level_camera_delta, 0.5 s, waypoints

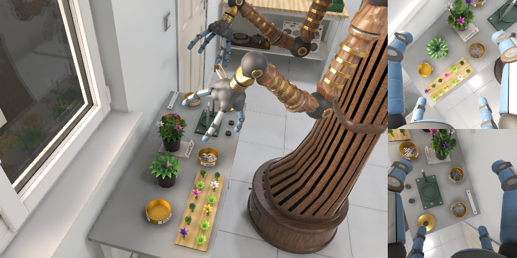R 86 737 1406, -44 82 -36, -35 21 91, 195, tips 0 -110 179, 109 0 179, 0 109 179, -109 0 179. L 80 721 907, -40 89 22, 23 -14 96, 195, tips 0 110 179, 110 0 179, 0 -110 179, -110 0 179. Camera 1098, 1 66 75, 100 -2 0

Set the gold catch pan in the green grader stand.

R500497500501496499481t500513500i487500500m500487500r513500500 L500498500499504500481t500487500i487500500m500513500r513500500
